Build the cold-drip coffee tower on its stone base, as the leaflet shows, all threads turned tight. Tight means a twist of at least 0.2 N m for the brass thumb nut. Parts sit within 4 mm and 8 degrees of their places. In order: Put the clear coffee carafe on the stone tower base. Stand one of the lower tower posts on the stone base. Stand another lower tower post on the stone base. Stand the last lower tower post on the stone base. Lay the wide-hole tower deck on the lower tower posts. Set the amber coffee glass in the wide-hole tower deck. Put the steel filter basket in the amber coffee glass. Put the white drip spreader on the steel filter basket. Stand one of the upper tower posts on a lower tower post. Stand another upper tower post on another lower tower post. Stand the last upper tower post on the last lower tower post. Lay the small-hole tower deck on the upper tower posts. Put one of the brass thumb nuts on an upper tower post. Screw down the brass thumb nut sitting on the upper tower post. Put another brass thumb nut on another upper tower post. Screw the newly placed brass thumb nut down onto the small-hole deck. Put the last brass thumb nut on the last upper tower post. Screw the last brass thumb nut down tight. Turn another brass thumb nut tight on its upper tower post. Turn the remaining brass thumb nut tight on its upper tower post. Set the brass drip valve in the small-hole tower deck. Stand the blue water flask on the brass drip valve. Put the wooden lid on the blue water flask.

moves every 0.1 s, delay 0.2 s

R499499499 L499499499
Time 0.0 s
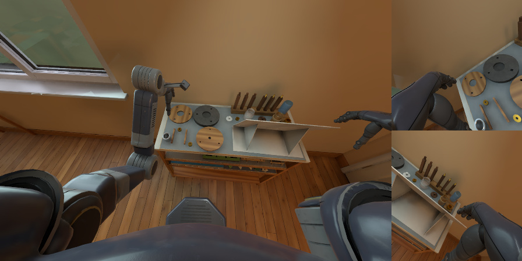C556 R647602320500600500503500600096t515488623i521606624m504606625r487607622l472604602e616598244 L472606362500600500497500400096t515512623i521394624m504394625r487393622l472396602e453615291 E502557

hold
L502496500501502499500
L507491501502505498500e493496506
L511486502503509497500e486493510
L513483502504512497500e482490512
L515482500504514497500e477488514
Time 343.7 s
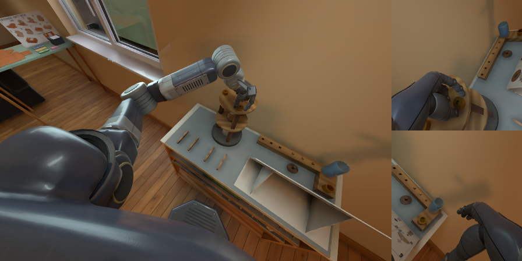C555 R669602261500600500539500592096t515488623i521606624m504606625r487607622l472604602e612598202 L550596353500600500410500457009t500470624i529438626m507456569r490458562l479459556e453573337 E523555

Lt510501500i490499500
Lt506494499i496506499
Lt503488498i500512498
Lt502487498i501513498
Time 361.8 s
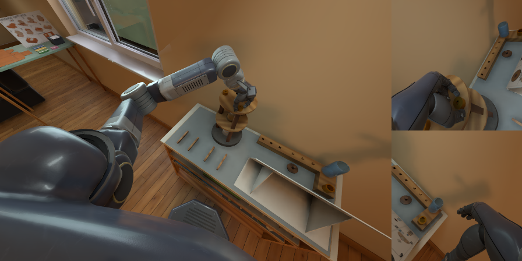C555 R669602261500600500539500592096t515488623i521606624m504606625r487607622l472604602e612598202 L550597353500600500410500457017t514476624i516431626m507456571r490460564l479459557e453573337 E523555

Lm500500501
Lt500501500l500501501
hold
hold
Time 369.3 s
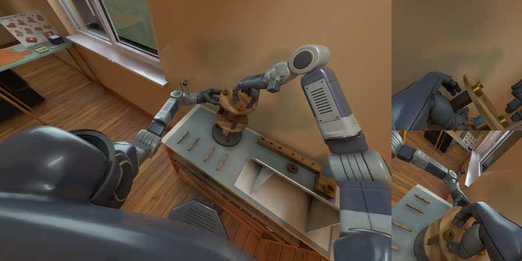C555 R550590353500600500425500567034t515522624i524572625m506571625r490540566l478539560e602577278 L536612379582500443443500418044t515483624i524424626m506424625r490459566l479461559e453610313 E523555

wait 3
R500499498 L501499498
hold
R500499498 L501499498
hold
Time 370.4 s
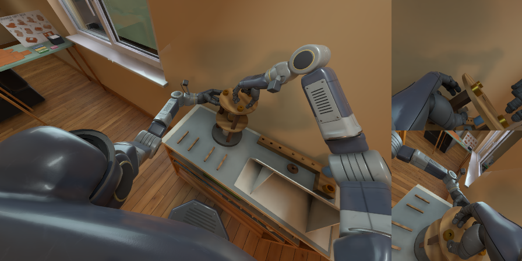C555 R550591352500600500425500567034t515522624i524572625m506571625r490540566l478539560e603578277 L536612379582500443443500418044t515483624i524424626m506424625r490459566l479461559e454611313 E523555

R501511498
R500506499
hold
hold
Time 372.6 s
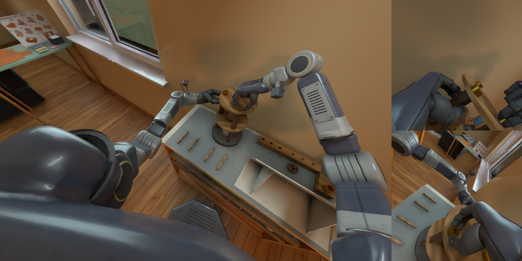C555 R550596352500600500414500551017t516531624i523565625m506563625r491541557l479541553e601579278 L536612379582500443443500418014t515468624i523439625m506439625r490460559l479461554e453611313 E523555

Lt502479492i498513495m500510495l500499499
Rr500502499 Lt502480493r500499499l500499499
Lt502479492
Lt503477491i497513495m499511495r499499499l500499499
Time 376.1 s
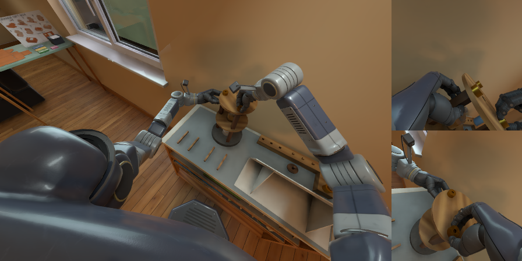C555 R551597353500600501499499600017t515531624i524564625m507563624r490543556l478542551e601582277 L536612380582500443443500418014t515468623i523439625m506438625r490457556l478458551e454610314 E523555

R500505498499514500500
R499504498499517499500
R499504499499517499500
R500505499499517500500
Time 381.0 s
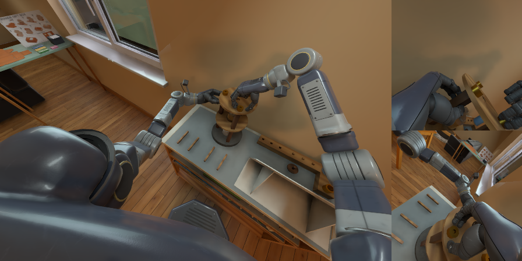C555 R551596353500600500409500542035t515521624i524572625m506572625r490540566l479539559e599578280 L536612379582500443443500418014t515468624i524439625m506439625r490457556l478458551e453610313 E523555

R500499499500484500500
R500499499500488500500
R500499499500492500500
hold
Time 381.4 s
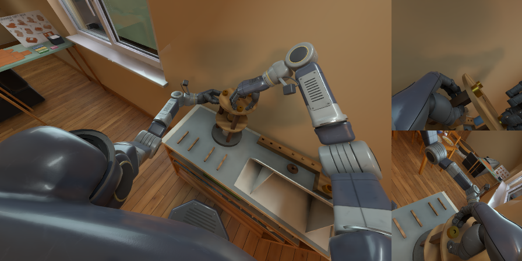C555 R550596353500600500401500517035t515521624i524572625m506572625r490540566l479539559e596574284 L536612379582500443443500418014t515468624i524439625m506439625r490457556l478458551e454610313 E523555

R500500498500499500500
hold
hold
hold
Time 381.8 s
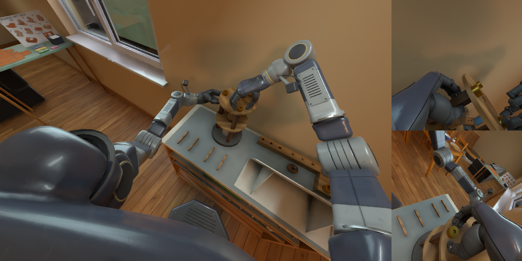C555 R550596352500600500401500512035t515521624i524572625m506572625r490540566l479539559e595573284 L536612379582500443443500418014t515468624i524439625m506439625r490457556l478458551e454610313 E523555

hold
hold
R500501498
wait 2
R500499499
hold
Rt500508500i500493500m500492500
R500499499500501500500t500511500i500489500m500489500
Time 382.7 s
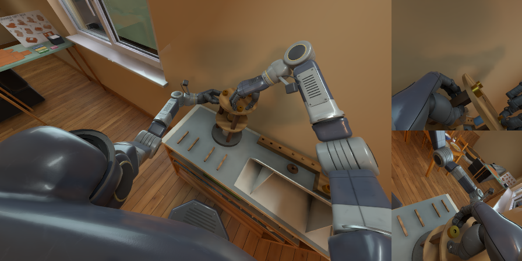C555 R550597353500600500401500512035t515521624i524572625m506572625r490540566l479539559e595573284 L536612379582500443443500418014t515468624i524439625m506439625r490457556l478458551e454610313 E523555

R500499499500502500500t500511500i500489500m500489500
Rt501501500i499501500m500500499
Rt502513496i498497498m499496497r500500498l500500498
Rt503526490i498491496m499490494r500500497l501500497
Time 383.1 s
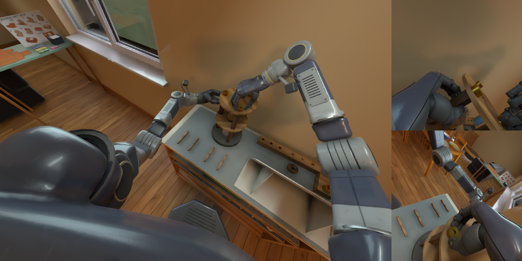C555 R550596353500600500401500514021t515528625i524564626m506564626r490540566l479539559e595574284 L536612379582500443443500418014t515468624i524439625m506439625r490457556l478458551e454610313 E523555

Rt503530487i498486495m499486493
Rt503527488i498486495r500500497l501501497
Rt503529487i498483494m500483493r500500497
Rt502528488l500500498
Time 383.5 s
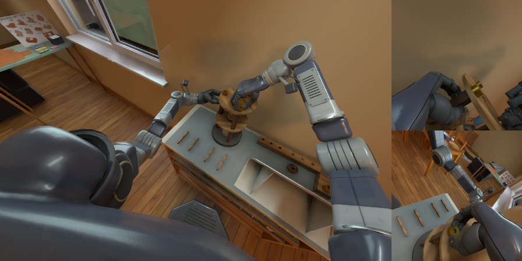C555 R551597353500600500401500514017t516532623i524565625m505564624r490540563l479539556e595574284 L536612379582500443443500418014t515468624i524439625m506439625r490457556l478458551e453610313 E523555

R499498498r500500497l500500498
hold
R499498498t503529487m499484493r500501497l500501498
hold
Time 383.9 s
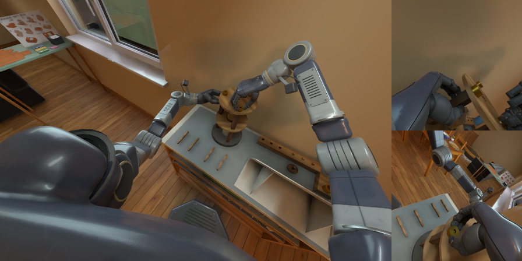C555 R550597353500600500401500514017t515532623i525564625m506564624r490540559l479540554e595574284 L536612379582500443443500418014t515468624i524439625m506439625r490457556l478458551e454610313 E523555

hold
R500500499r499501499l500501499
R500502499
hold
R500502498500501500500r500501499l500501499 Lt504475491m499512494
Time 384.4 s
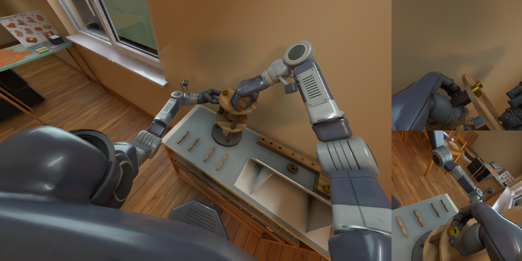C555 R550597353500600500401500514016t515532623i525564624m506564624r490541557l478541552e595574284 L536612379582500443443500418014t515468624i524439625m506439625r490457556l478458551e453610313 E523555

R500502499500507500500
R500501499500513499500
R501501499500516499500
R500501498500517500500
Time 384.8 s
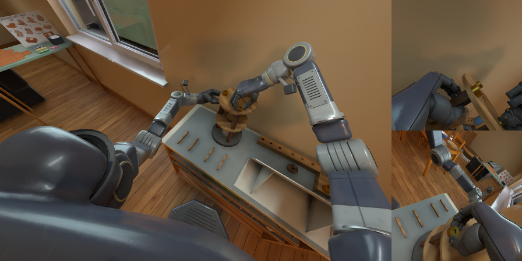C555 R550597353500600500403500523016t513532623i525563624m506563624r490542556l478542551e597576283 L536612379582500443443500418014t515468624i524439625m505439625r490457556l478458551e454610314 E523555

R500501499500517500500 Li497514495
R500501499500515500500e507504493 Lt504476491
R500501499500510500500
Rt507529487i496485495r500501499
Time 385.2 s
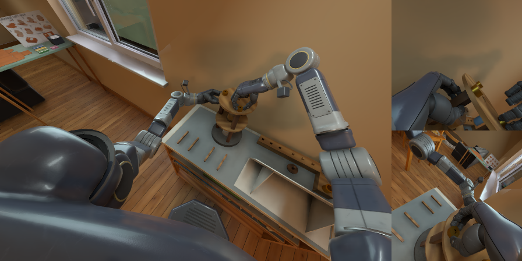C555 R550597353500600500411500546016t512532623i525563624m506564624r490542556l478542551e600579279 L536612380582500443443500418014t515468624i523439625m505439625r490457556l478458551e454610314 E523555

hold
Lt504475490
R500501499500501500500
R501500499500507500500t508529487
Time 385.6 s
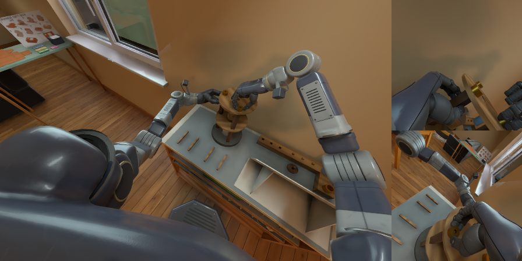C555 R550597353500600500413500549016t512532623i525563625m505563624r490543556l478542551e601579279 L536612380582500443443500418014t515468624i523439625m505439625r490457556l478458551e454610314 E523555

R501500499500513500500
R500500499500515499500 Li499516494
R500500499500515499500
R500500499500515500500
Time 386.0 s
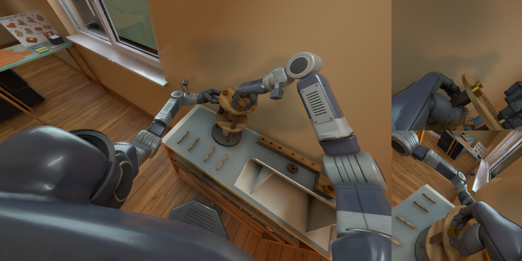C555 R550597352500600500422500562016t513532623i525564625m505563624r490543555l478542551e602581277 L536612379582500443443500418014t515468624i523439625m505439625r490457556l478458551e454610314 E523555

R500500499500514500500
R500500499500509500500
Ri496483494
Lt502476491i496514495
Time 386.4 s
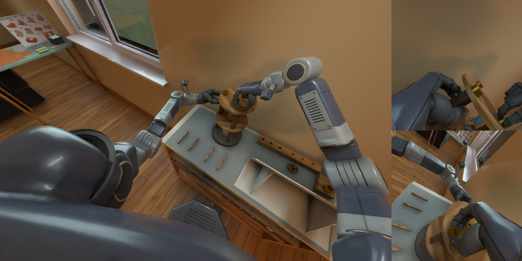C555 R550597352500600500435500576016t513532623i525563625m505563624r490543555l478542551e603582275 L536612379582500443443500418014t515468624i525439625m505439625r490457556l478458551e454610314 E523555

hold
R500500499500501500500
R500501499500507500500
R500501499500514500500e502499499
R500501499500516499500t509530487 Lt503475490i498516494
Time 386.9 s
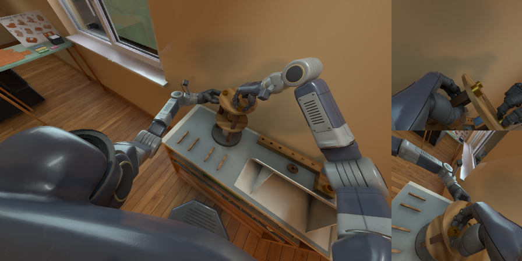C555 R550597352500600500436499577016t513532623i524564625m505563624r490543555l478542551e603583275 L536612379582500443443500418014t515468624i523439625m505439625r490457556l478458551e454610314 E523555

R501501499500517499500
R501501499499517500500
R501501499499516500500
R501501499500510500500
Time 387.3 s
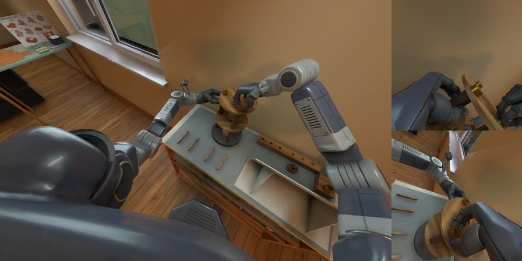C555 R550597352500600501456499590016t512532623i524563625m505563624r490543555l478542551e603582275 L536612380582500443443500418014t514468624i523439625m505439625r490457556l478458551e454610314 E523555

hold
R501501499
hold
R501501500499502500500t512530487
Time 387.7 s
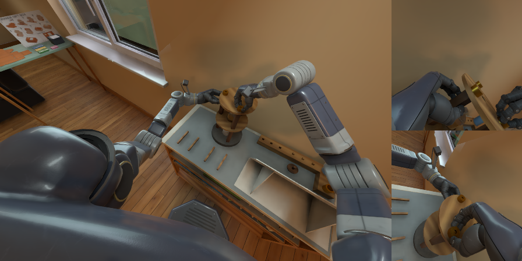C555 R550597352500600501467499594016t511532623i524563625m505563624r490543555l478542551e603583275 L536612380582500443443500418014t514468624i523439625m505439625r490457556l478458551e454610314 E523555

R501501499499507500500
R501500499500513499500
R501500499500515499500
R501500499500515500500
R501500499500510500500t514531486
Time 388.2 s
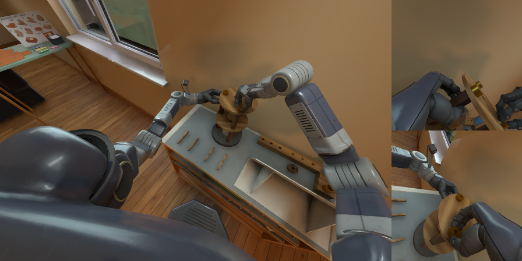C555 R550597352500600501478499598016t511532623i524563625m506563624r490543555l478542551e602582276 L536612380582500443443500418014t515468624i523439625m505439625r490457556l478458551e454610314 E523555

Re500496502
hold
hold
R500500499500505500500
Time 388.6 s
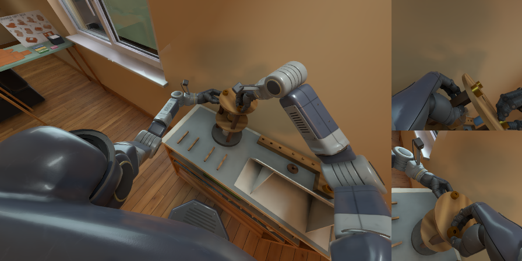C555 R550597352500600501489499599015t511532623i524563625m506562624r490543555l478542551e602582276 L536612379582500443443500418014t515468624i523439625m505439625r490457556l478458551e454610314 E523555

R500500499500508500500
Rt514531486i497482493m500487494
hold
hold
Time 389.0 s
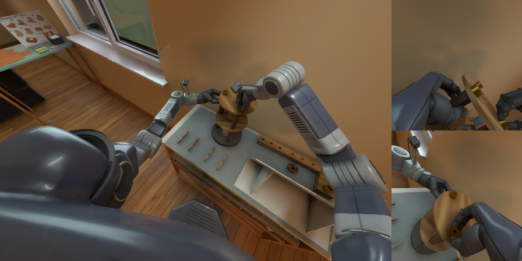C555 R550597352500600501495499600015t512532623i524563625m506562624r490543555l478542551e601581277 L536612379582500443443500418014t515468624i523439625m505439625r490457556l478458551e454610314 E523555

R500500499500499500500t508516495i498491497m499493497
R500501499500498500500t499500500i499500500m499500500
R500499499500497500500t499499500i500501500m499502500
R500497499499496500500t500498500i500503500m500503500
